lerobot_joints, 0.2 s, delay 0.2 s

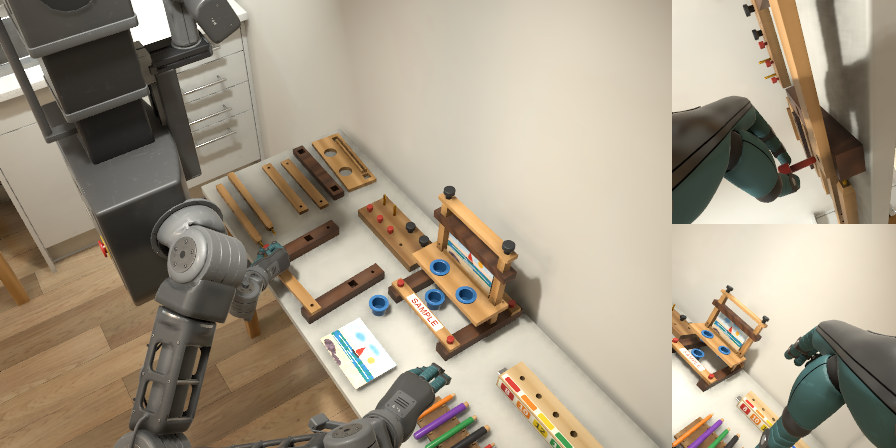R joints -50 26 81 120 111 -76 -50, 236 -562 372, 39 14 -91, 86 30 41, 96, tips 15 -12 123, 21 106 124, 4 106 125, -13 107 122. L joints -4 10 -71 94 -73 -109 24, 278 103 81, 19 93 -31, -98 20 -1, 5, tips 16 -33 124, 16 -60 126, 6 -45 63, -10 -43 56. Torso joints 558. Base. Camera -114 -946 1366, 34 59 -73, 85 -53 -3
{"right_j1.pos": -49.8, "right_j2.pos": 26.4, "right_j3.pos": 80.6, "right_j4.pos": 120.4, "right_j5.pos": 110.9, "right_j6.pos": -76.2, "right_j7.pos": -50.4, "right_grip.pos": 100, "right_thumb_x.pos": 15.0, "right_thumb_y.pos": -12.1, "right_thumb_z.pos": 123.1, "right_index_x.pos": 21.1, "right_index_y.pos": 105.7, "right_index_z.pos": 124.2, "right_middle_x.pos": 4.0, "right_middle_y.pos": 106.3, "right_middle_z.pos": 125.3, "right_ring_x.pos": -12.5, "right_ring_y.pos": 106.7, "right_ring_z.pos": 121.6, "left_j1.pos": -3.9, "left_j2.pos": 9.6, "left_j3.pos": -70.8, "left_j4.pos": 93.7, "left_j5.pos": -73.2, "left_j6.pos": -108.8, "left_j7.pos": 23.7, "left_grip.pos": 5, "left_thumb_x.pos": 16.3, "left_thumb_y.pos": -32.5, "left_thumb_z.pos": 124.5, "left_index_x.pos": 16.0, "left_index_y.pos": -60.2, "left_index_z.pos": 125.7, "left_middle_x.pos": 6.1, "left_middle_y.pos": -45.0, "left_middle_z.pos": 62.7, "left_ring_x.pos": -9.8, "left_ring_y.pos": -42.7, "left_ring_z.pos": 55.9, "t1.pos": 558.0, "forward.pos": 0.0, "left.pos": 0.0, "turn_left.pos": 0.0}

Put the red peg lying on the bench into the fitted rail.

{"right_j1.pos": -49.8, "right_j2.pos": 26.5, "right_j3.pos": 80.6, "right_j4.pos": 120.4, "right_j5.pos": 110.9, "right_j6.pos": -76.2, "right_j7.pos": -50.4, "right_grip.pos": 100, "right_thumb_x.pos": 14.9, "right_thumb_y.pos": -12.0, "right_thumb_z.pos": 123.1, "right_index_x.pos": 21.1, "right_index_y.pos": 105.6, "right_index_z.pos": 124.3, "right_middle_x.pos": 3.9, "right_middle_y.pos": 106.3, "right_middle_z.pos": 125.3, "right_ring_x.pos": -12.6, "right_ring_y.pos": 106.7, "right_ring_z.pos": 121.6, "left_j1.pos": -5.0, "left_j2.pos": 9.1, "left_j3.pos": -69.1, "left_j4.pos": 93.4, "left_j5.pos": -74.6, "left_j6.pos": -107.6, "left_j7.pos": 22.4, "left_grip.pos": 0, "left_thumb_x.pos": 17.3, "left_thumb_y.pos": -44.2, "left_thumb_z.pos": 121.2, "left_index_x.pos": 17.3, "left_index_y.pos": -48.5, "left_index_z.pos": 121.3, "left_middle_x.pos": 6.1, "left_middle_y.pos": -45.0, "left_middle_z.pos": 62.6, "left_ring_x.pos": -9.8, "left_ring_y.pos": -42.7, "left_ring_z.pos": 55.8, "t1.pos": 557.9, "forward.pos": 0.0, "left.pos": 0.0, "turn_left.pos": 0.0}
